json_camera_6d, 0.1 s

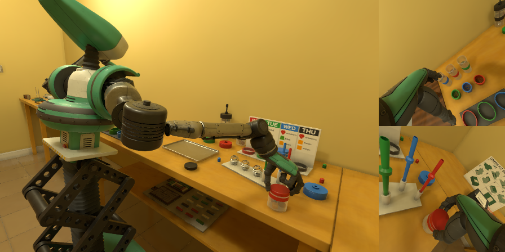R 292 203 629, -4 97 25, 98 8 -17, 51, tips 13 13 124, 23 79 125, 5 80 125, -10 42 56, -22 42 51. L -482 -290 1289, -4 97 25, -65 17 -75, 96, tips 15 12 123, 21 -106 124, 4 -106 125, -13 -107 122, -28 -104 102. Base. Camera 408, 5 -97 -25
{"right": {"position": [0.292, 0.203, 0.629], "rotation": [0.181, -0.244, 0.953, 0.983, 0.079, -0.166], "gripper": 0.051, "thumb": [0.013, 0.013, 0.124], "index": [0.023, 0.079, 0.125], "middle": [0.005, 0.080, 0.125], "ring": [-0.010, 0.042, 0.056], "little": [-0.022, 0.042, 0.051]}, "left": {"position": [-0.482, -0.290, 1.289], "rotation": [0.763, 0.195, -0.617, -0.645, 0.167, -0.745], "gripper": 0.096, "thumb": [0.015, 0.012, 0.123], "index": [0.021, -0.106, 0.124], "middle": [0.004, -0.106, 0.125], "ring": [-0.013, -0.107, 0.122], "little": [-0.028, -0.104, 0.102]}, "base": [0.000, 0.000, 0.000]}

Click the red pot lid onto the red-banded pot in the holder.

{"right": {"position": [0.291, 0.220, 0.631], "rotation": [0.180, -0.237, 0.955, 0.982, 0.092, -0.163], "gripper": 0.037, "thumb": [0.017, 0.049, 0.115], "index": [0.022, 0.061, 0.122], "middle": [0.005, 0.064, 0.121], "ring": [-0.010, 0.043, 0.056], "little": [-0.021, 0.041, 0.051]}, "left": {"position": [-0.478, -0.290, 1.288], "rotation": [0.762, 0.198, -0.616, -0.645, 0.165, -0.746], "gripper": 0.096, "thumb": [0.015, 0.012, 0.123], "index": [0.021, -0.106, 0.124], "middle": [0.004, -0.106, 0.125], "ring": [-0.013, -0.107, 0.122], "little": [-0.028, -0.104, 0.102]}, "base": [0.000, 0.000, 0.000]}
